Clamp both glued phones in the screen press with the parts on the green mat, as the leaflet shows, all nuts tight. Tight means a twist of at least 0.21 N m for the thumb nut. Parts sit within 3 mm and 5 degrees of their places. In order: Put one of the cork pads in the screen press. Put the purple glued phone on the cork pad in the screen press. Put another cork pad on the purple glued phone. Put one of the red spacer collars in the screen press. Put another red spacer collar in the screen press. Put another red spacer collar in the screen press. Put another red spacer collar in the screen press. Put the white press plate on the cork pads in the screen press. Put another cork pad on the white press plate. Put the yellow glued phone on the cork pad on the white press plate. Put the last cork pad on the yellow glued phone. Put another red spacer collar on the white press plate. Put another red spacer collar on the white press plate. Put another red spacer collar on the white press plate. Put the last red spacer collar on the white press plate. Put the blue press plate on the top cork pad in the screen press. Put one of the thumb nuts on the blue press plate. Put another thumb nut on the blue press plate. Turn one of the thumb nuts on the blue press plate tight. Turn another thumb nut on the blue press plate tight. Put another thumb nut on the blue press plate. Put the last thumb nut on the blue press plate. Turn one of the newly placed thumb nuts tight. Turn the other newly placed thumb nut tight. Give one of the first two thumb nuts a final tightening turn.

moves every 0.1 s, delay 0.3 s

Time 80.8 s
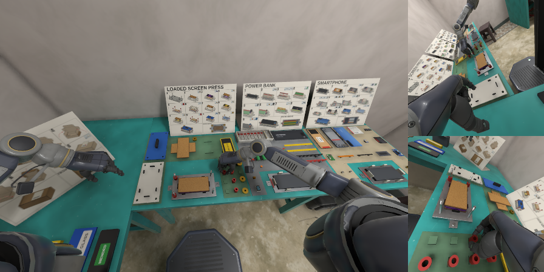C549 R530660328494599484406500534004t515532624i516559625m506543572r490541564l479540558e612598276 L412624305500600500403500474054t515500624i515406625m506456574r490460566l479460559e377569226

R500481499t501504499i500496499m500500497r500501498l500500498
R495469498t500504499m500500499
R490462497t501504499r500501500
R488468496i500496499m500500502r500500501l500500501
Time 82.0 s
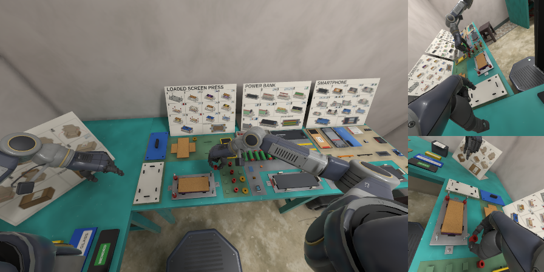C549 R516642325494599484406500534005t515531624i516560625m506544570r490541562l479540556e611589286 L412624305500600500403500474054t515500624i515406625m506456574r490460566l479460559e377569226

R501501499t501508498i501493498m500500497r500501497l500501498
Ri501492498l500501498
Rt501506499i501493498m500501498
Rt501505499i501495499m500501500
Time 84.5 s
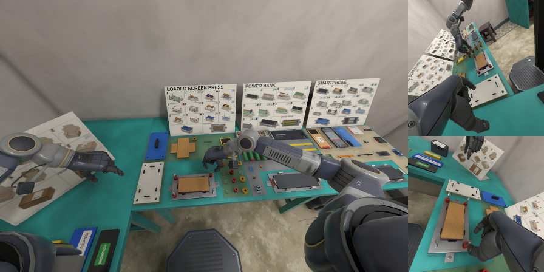C549 R512644324494599484406500535016t515525625i515569626m506543573r491540565l479539559e609591288 L412624305500600500403500474054t515500624i515406625m506456574r490460566l479460559e377569226

hold
R501499499
R504497498500497500500
R509495497500494500500
R515496496500490500500
R520499495500486500500
R522500495500483500500
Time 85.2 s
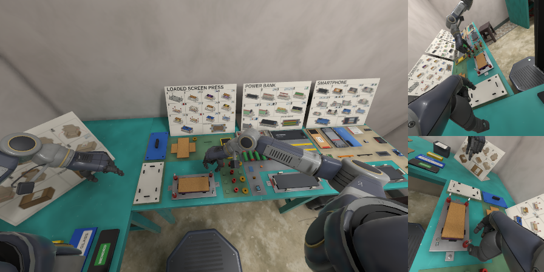C549 R513643324494599484405500532016t515525625i515569626m506543574r491540566l479539560e609590288 L412624305500600500403500474054t515500624i515406625m506456574r490460566l479460559e377569226

R522500494500482500500e504495499
R523500494500483500500
R523500494500483500500
R523503493500482500500
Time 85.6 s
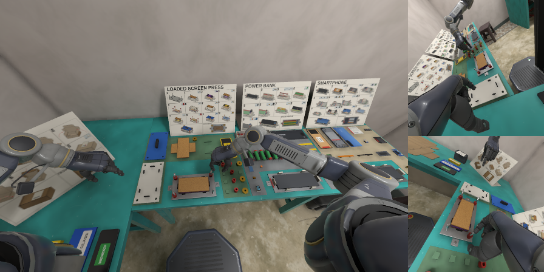C549 R522642322498599483400500510016t515525625i515569626m506543574r491540566l479539560e611590286 L412624305500600500403500474054t515500624i515406625m506456574r490460566l479460559e377569226

R523508493500482500500
R521513494500484499500
R519516495500486499500e498499503
R514514496500489500500
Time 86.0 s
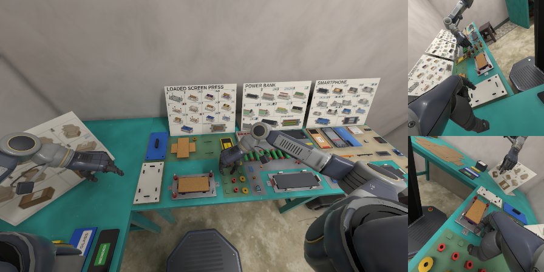C549 R532643319502599483402499483016t515525625i515569626m506543574r491540566l479539560e613588284 L412623305500600500403500474054t515500624i515406625m506456574r490460566l479460559e377569226

R509510497500493500500
R505506497500496499500
R503503498500498499500
R501501499500499500500
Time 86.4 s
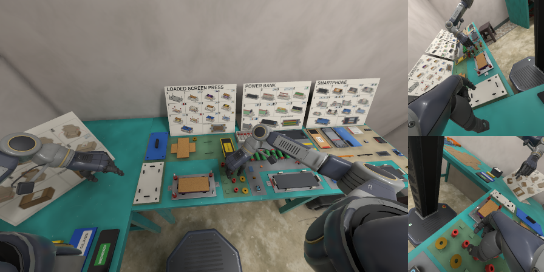C549 R539650318505599484407499464016t515525625i515569626m506543574r491540566l479539560e612589284 L412624305500600500403500474054t515500624i515406625m506456574r490460566l479460559e377569226

hold
hold
hold
R501499499
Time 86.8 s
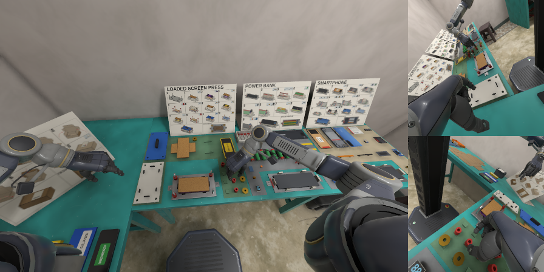C549 R540651317507599484408500461016t515525625i515569626m506543574r491540566l479539560e612589284 L412624305500600500403500474054t515500624i515406625m506456574r490460566l479460559e377569226

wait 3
R500508499
R501516499
R501517499
R500514500t500505500i500495500
R500510499t500506500i500494500
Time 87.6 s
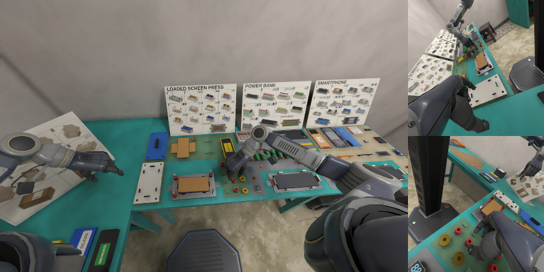C549 R540652317507599484408500461016t515525625i515569626m506543574r491540566l479539560e612590284 L412624305500600500403500474054t515500624i515406625m506456574r490460566l479460559e377569226

R500506499i500494500
R501503499t500505500i500495500
Rt500504499i501494499r500500499
Rt500502500i500498500r499500500
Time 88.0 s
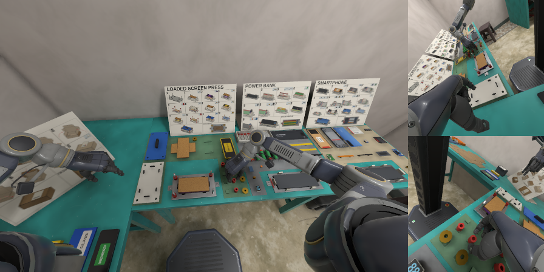C549 R540659317507598484408500461011t515528625i515566626m506544574r491540566l479539560e610593284 L412624305500600500403500474054t515500624i515406625m506456574r490460566l479460559e377569226

Rt500503499i501495499
Rt500508498i501491498m500500497r500500498l500501498
Rr500500497l501500497
R500498499t501505498i501495498m500500497l501500497
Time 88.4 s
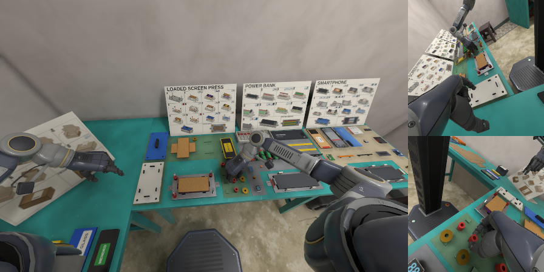C549 R541660317507599484408500461006t515532624i516561626m506544574r490540566l479539560e610594284 L412624305500600500403500474054t515500624i515406625m506456574r490460566l479460559e377569226

R499489499t501503499i501497499m500500497r500500497l500500498e502493504
R497479497t501502499i501498499m500500497l500501498e504488504
R489470493t500504499i500497499m500500498r500501498e503488505
R480466488t500507498i500495498e501488508
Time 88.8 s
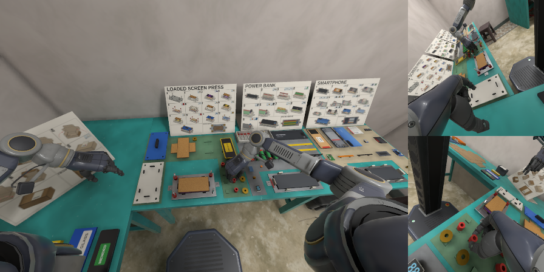C549 R540659317507599484408500461004t515532624i516560626m506544571r490540563l479539557e610594284 L412624305500600500403500474054t515500624i515406625m506456574r490460566l479460559e377569226

R470469482t501509498i501493498m500500498r500501498l500501498
R463477479t501510498i501492498m500500497r500500497
R462488479t501511497i501490497r500501497l500501498
R465496479t501509497m500500497r500501497l500501498e484503516
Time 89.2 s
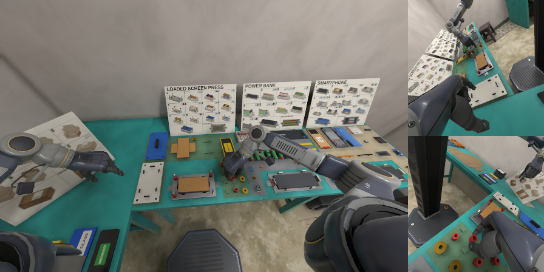C549 R535647315507599484408500461005t515532624i516560625m506544569r490541561l479540555e611588286 L412624305500600500403500474054t515500624i515406625m506456574r490460566l479460559e377569226

R473501484t501507498i501492497m500500497e487502513
R483504490t501505499i501494498m500501498
R493505495t501504499m500501500l501499500
R499504497t501507498i501494498m500500501r500500501
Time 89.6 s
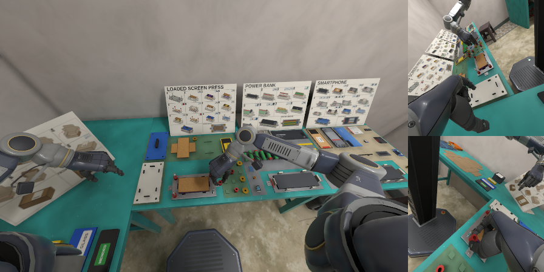C549 R519641306507598484408500461004t515533624i515560626m506544566r490542558l478542553e607588292 L412623305500600500403500474054t515500624i515406625m506456574r490460566l479460559e377569226

R501503499i501493498
Rt500508498
Rt500509498i501491498m500500499r499501499l500501500
Ri501490497l500501499
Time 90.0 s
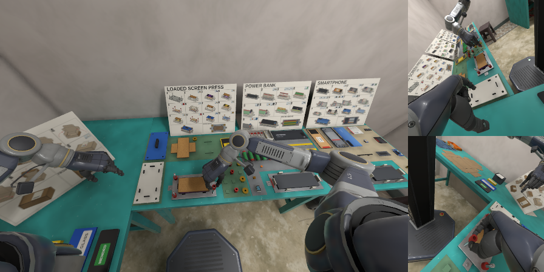C549 R514643303507599484408500461005t516532624i516560625m507545564r490542557l479541552e604589294 L412623305500600500403500474054t515500624i515406625m506456574r490460566l479460559e377569226

hold
R501499499t500506498i501493498
Rt501505499i501495499m500500501l500499501
Rt500503499i500497499m500500502r500499502
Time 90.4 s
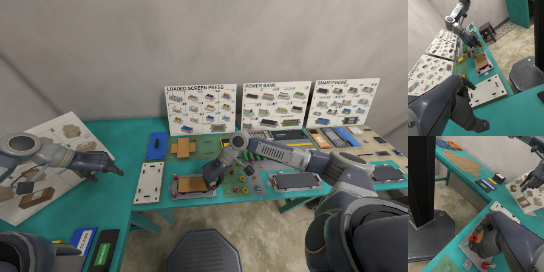C549 R514643303507599484408500461004t515533624i515560626m507544564r490543557l478542552e604590294 L412623305500600500403500474054t515500624i515406625m506456574r490460566l479460559e377569226

Rm500500503r500499503l501499503
Rt500502499i500497499m500500504r500499503l501499503
R501501499i500498499m500499504r500499503l501499503
R500505499499500499500t501504499i501496499
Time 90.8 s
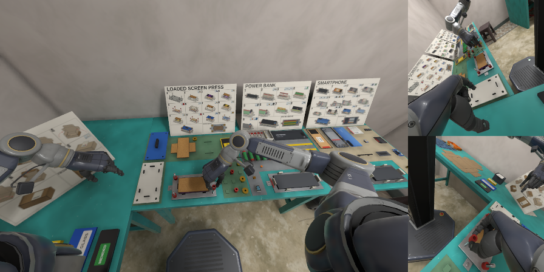C549 R514643303507599484408500461005t515532624i516560626m507544564r490542557l478541552e604590294 L412623305500600500403500474054t515500624i515406625m506456574r490460566l479460559e377569226

R500509499t501507498i501493498m500500501
R500514499500500499500t501511497i502490497m500501498r500501498l500501498
R500518499t501511497i502489497m500500497
R500519499m500500497r500501497
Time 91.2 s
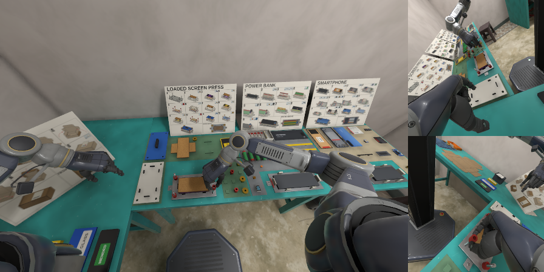C549 R514644303507598484408500462005t515532624i516561625m507543569r490541561l479540555e604590294 L412623305500600500403500474054t515500624i515406625m506456574r490460566l479460559e377569226

R501519499m500500497r500501497l500501498
R501517499t501509498i501491497e497505499
R501514499t500506499i500494498e497503500
R501510499t500502499i500498499m500500501r500500501l500500501
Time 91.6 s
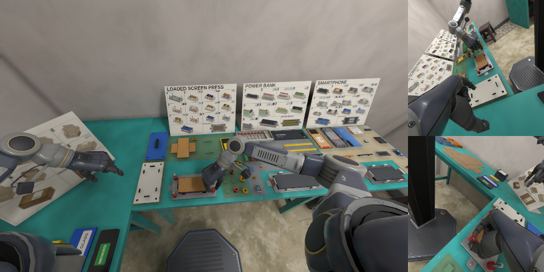C549 R514652303508598483408501462004t515533624i516560626m507544566r490542559l478541554e602593293 L412623305500600500403500474054t515500624i515406625m506456574r490460566l479460559e377569226

R501506499t500499500i500501500
Rt500498500i500502500
Rt500497500i500503500l500499501
Rt500496500i500504500
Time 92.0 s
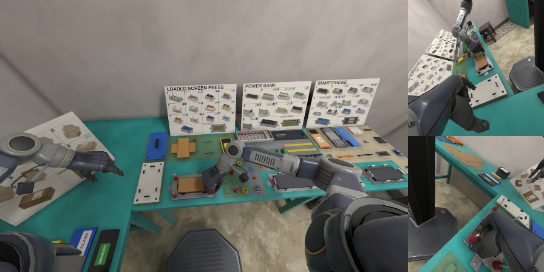C549 R514658303508598483408501461005t515532624i516560625m507544565r490543557l478542552e601596293 L412624305500600500403500474054t515500624i515406625m506456574r490460566l479460559e377569226

Rt500495500i500506500m500499503r500500502l500500502
Ri499505500m500499505r500500503l501500502
Rm500500504r500498505l501498503
R500498499m499501504r500498504l501498503
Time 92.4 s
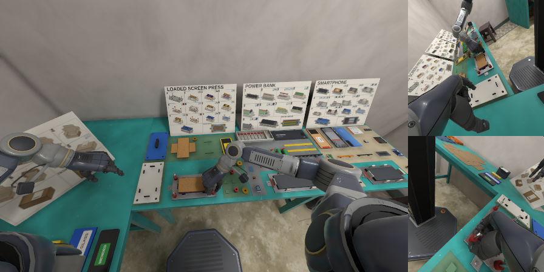C549 R514659303508598483408501461010t515529624i516563625m507544566r490543558l478541554e601596292 L412624305500600500403500474054t515500624i515406625m506456574r490460566l479460559e377569226

R500491499m499501503r500500502l501499503
R501481499r500500502
R501470499m500500502r500500502l500500502
R499464500m500500502e503483509
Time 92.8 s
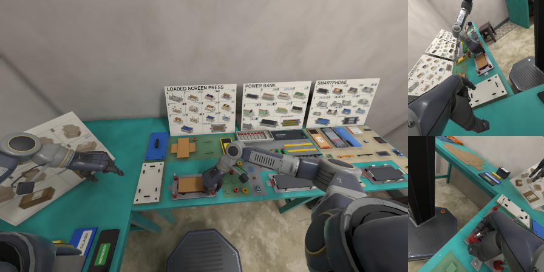C549 R514659303508598483408501462015t515526624i515569626m507544570r490541563l478539557e601596292 L412624305500600500403500474054t515500624i515406625m506456574r490460566l479460559e377569226

R494467500r500499501l500500501
R489476500
R485487500
R485496500
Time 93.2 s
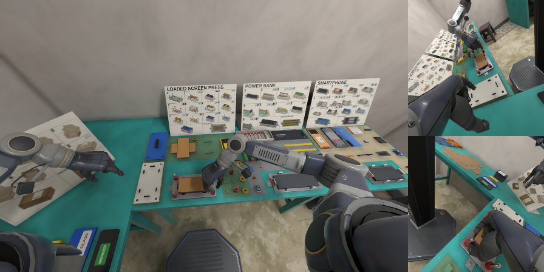C549 R514647303508598484408501462016t515525624i515569626m506544573r490541565l478539559e603591295 L412624305500600500403500474054t515500624i515406625m506456574r490460566l479460559e377569226

R490500499
R495500499
hold
hold
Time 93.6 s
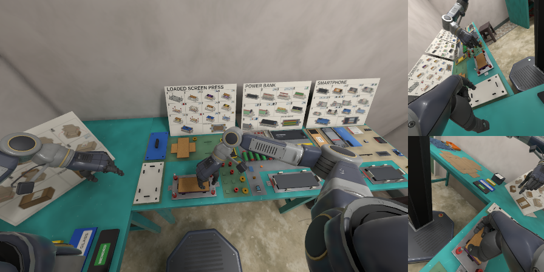C549 R508640304508598483408501461016t515525624i515569626m506544574r490540566l479539560e599588300 L412624305500600500403500474054t515500624i515406625m506456574r490460566l479460559e377569226

hold
Lt500501500i500499500
Lt500504500i500496500
Lt500508499i500492499
Lt500510499i500491499
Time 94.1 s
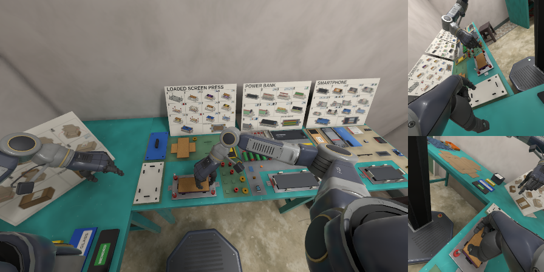C549 R506640304508598484408501462016t515525624i515569626m506544574r490540566l479539560e598589300 L412624305500600500403500474054t515500624i515406625m506456574r490460566l479460559e377569226

Lt500508499i500493499
R500499499
hold
hold
hold
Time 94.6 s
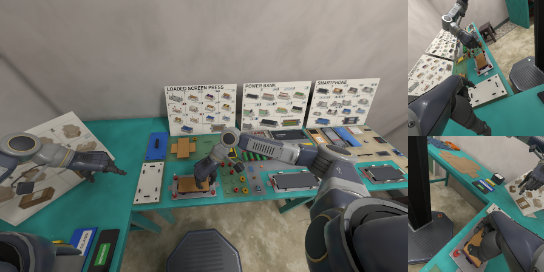C549 R506640304508598484408501462016t515525624i515569626m506544574r490540566l479539560e598589300 L412624305500600500403500474070t515511623i515395624m506456574r490460566l479460559e377569226

Rt500498501i500503501
Rt500489502i499513502
Rt500476502i499526501
Rt500468498i500531497
Rt500474496i501523496
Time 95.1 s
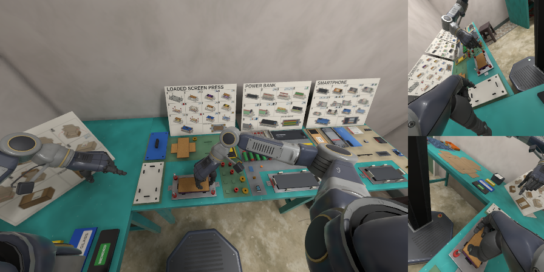C549 R506640304508598484408501462018t515524625i515571626m506544574r490540566l479539560e598589300 L412624305500600500403500474071t515512623i515397624m506456574r490460566l479460559e377569226

hold
hold
hold
hold
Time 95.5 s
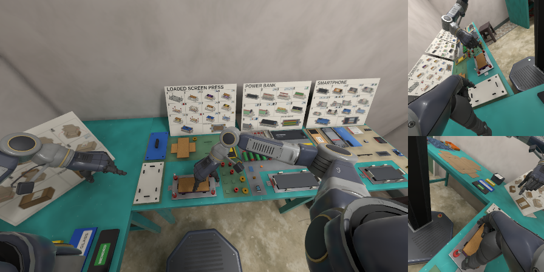C549 R506640304508598484408501462066t515492624i515602625m506544574r490540566l479539560e598589300 L412624305500600500403500474071t515512623i515397624m506456574r490460566l479460559e377569226

hold
R493500500500501500500t500510501i500496501 L504505504500501500500t500492501i500504501
R483500500501503501500t501516501i500489502e488499509 L508512510500503500500t500484501i500512501
R469501501503505501500t501516496i500488501e480499514 L512522518500504500500t500485499i500512500
R458501501504506501500t500514489i500487495e471500518 L516530524500505500500t500488494
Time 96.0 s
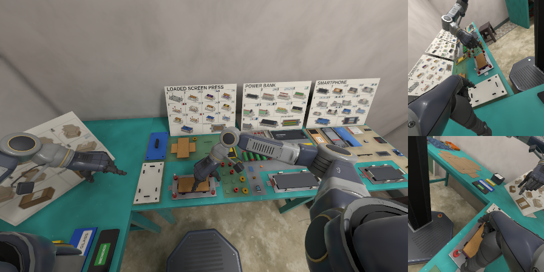C549 R506640304508598484408501462071t515488623i515606624m506544574r490540566l479539560e598589300 L412624305500600500403500474070t515512623i515397625m506456574r490460566l479460559e377569226

R450501501505507502500t500513484i499489491e464501519 L518535528500506501500t500489487i500509489
R447501501505509502500t501511487i501487483e460499519 L520537530501506501500t500489484i500512482
R445501501505509502500t501513493i501489487e457498517 L520536529501506500500t501490488i501510484
R446501501506509502500t501510497i502490492e454497514 L518533526501506500500t501488494i501509492
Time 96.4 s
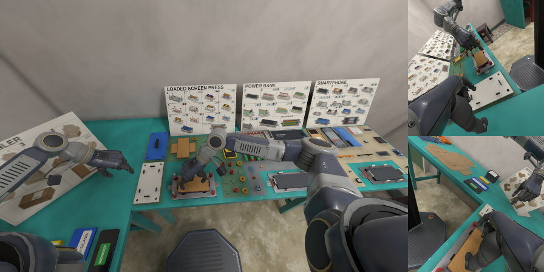C549 R490641305506599487405502469042t516509617i515588623m506544574r490540566l479539560e589589306 L418635314501600499402500481045t515493621i515411625m506456574r490460566l479460559e377574236

R446501500506509502500t501512499i501490498e453496511 L514526519501504500500t501490498i501510498
R448503501505508503500t501507500i501488500e454497507 L509518511501503500500t501489500i501512500
R457513501504507503500i500495500 L505511505t501493500i501505500
R470523500504506502500t500502500i500495500 L502506501i501505500
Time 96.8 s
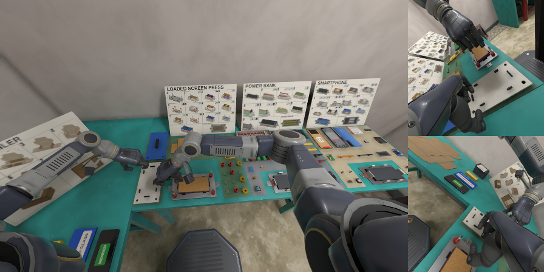C549 R466642305503600494402502482020t517524607i517574608m506544574r490540566l479539560e569587314 L425651327500600500400500490023t516479607i516426608m506456574r490460566l479460559e381582254

R485526499t500497500
R495524500t500499500i500497500 Lt499505499i500504499m500500499r500500499
R500517500t500498499 Lt500502500i500501500m500501500r500499500
R501509499t500502498i501496498m500500499r500500499l500500499 Lt500500499i500502499m500501500r500500499
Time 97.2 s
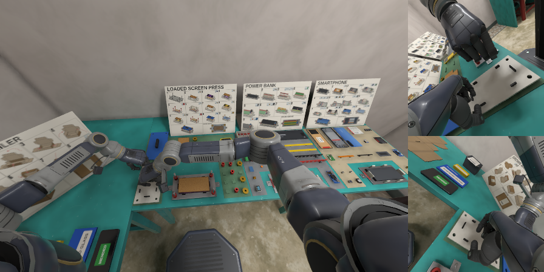C549 R449649306500600499400500491009t517530607i517565608m506544574r490540566l479539560e553589315 L427656329501600500400501492009t518470607i518435608m506456574r490460566l479460559e384586258

Rt500502500i500499500m500500501r500500501l501500500 Lt501494498i501505498m500500498r500500498l500500498
R501500499t500502500i500498499m501500500r500501500 Lt500499500i500501500m500499500r500501500l500501500
Rt500504499i500497499m500500498r500501498l500500498 Lt500496499i500503499m500499499r500500499l500500499
Rt500501500i500501500m500500501r499500500l499500500 Lt500500501i499497501m500500502r500500502l500500501
